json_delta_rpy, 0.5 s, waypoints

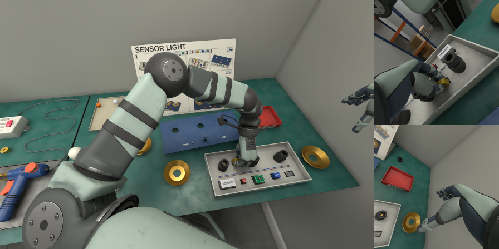R 503 -273 258, 0 0 -100, 100 0 0, 81, tips 13 -10 103, 18 89 104, 3 90 105, -11 90 102. L 385 -66 29, -4 7 -100, 86 50 0, 6, tips 8 -28 104, 21 -44 105, 5 -49 105, -8 -36 47. Base. Head 22 54. Camera 122 27 547, 54 22 -81, 37 -93 0

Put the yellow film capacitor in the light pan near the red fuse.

{"right": {"position": {"x": 0.1, "y": -0.8, "z": -0.3}, "rotation": {"roll": 0.0, "pitch": -0.1, "yaw": 0.0}}, "left": {"position": {"x": -0.5, "y": -0.6, "z": -11.8}, "grip": 0.00, "thumb": {"thumb_x": 8.0, "thumb_y": -33.4, "thumb_z": -17.1}, "index": {"index_x": -4.8, "index_y": 15.0, "index_z": -7.4}, "middle": {"middle_x": -1.3, "middle_y": 18.7, "middle_z": -9.8}, "ring": {"ring_x": 0.1, "ring_y": 0.7, "ring_z": 0.7}}, "base": {"forward": -0.4, "left": -0.1, "turn_left": 0.0}}
